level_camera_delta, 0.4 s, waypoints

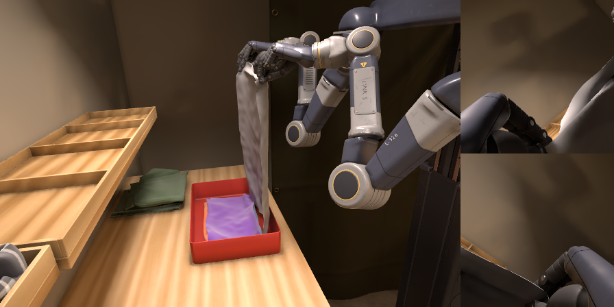R 34 72 1006, -71 70 1, -70 -71 0, 0, tips 15 42 124, 24 47 125, 6 47 125, -10 43 56, -22 41 51. L 81 83 754, -67 70 26, 65 72 -25, 0, tips 15 -45 124, 25 -51 126, 6 -45 123, -11 -43 56, -22 -42 51. Base. Camera 596, -2 35 94, 100 6 0

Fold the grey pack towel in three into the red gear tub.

R480530493500499493500t507542473i492479489m497480486r500500500l500500500 L475530500497495492500t507459474i491524488m498516489
